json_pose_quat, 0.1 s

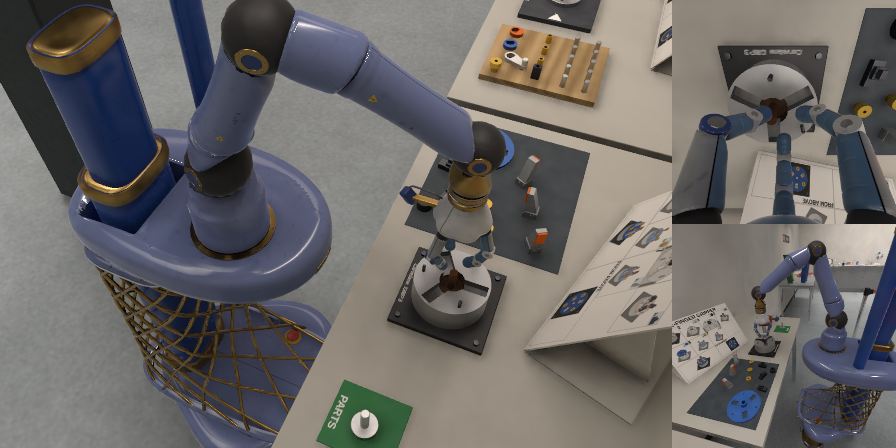R 463 59 960, 0 0 -100, 49 87 0, 31, tips 0 -24 146, 20 12 147, -21 12 146. Base. Camera 550 -569 1817, -27 56 -78, 91 42 -2
{"arm": {"position": [0.463, 0.059, 0.960], "rotation": [0.000, -0.251, -0.968, -0.002], "gripper": 0.031, "thumb": [0.000, -0.024, 0.146], "index": [0.020, 0.012, 0.147], "middle": [-0.021, 0.012, 0.146]}, "base": [0.000, 0.000, 0.000]}

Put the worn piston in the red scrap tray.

{"arm": {"position": [0.472, 0.043, 0.957], "rotation": [-0.002, -0.251, -0.968, 0.001], "index": [0.020, 0.011, 0.147]}}
